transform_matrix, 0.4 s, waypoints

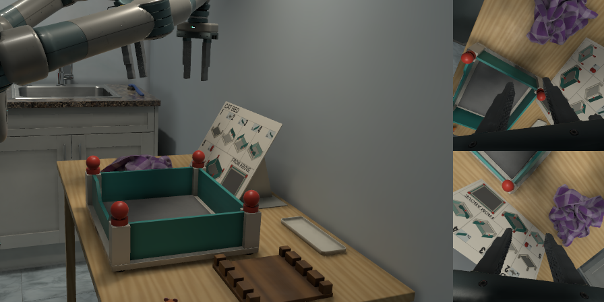R 707 92 379, 0 0 -100, -52 86 0, 57. L 526 128 380, 12 -17 -98, 80 59 0, 50. Base. Camera 29 -1443 565, 45 86 -25, 89 -45 5
right matrix: -0.856 -0.517 -0.003 0.707 -0.517 0.856 0.000 0.092 0.003 0.001 -1.000 0.379; gripper: 0.057
left matrix: -0.581 0.804 0.124 0.526 0.787 0.595 -0.165 0.128 -0.207 0.002 -0.978 0.380; gripper: 0.050
base: 0.000 0.000 0.000

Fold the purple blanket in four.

right matrix: -0.856 -0.517 -0.003 0.707 -0.517 0.856 0.000 0.093 0.002 0.002 -1.000 0.379
left matrix: -0.582 0.804 0.124 0.526 0.787 0.595 -0.165 0.129 -0.206 0.002 -0.978 0.380
base: 0.001 0.059 -0.017
